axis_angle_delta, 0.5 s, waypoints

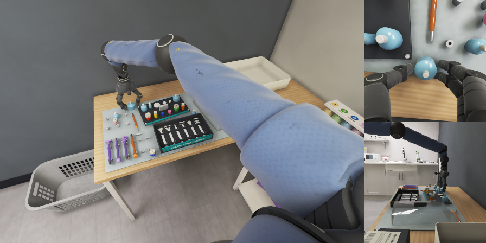R 1025 -51 38, 0 0 -100, 0 100 0, 52, tips 0 -38 177, 15 37 178, -15 37 178. Camera 133 -33 767, 63 -26 -73, -38 -93 0

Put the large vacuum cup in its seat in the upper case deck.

position: 0.0 0.0 0.0; gripper: 4.0; thumb: 0.0 0.7 0.0; index: 0.0 -0.7 0.0; middle: 0.0 -0.8 0.0
